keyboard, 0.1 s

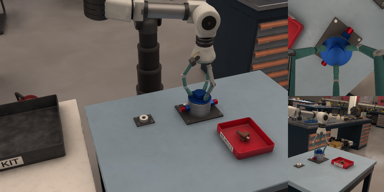R 190 641 949, 0 100 0, -41 0 91, 57, tips 0 -35 199, 30 17 200, -30 18 200. Camera 730, -2 56 83, 100 4 0

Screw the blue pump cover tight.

> q3
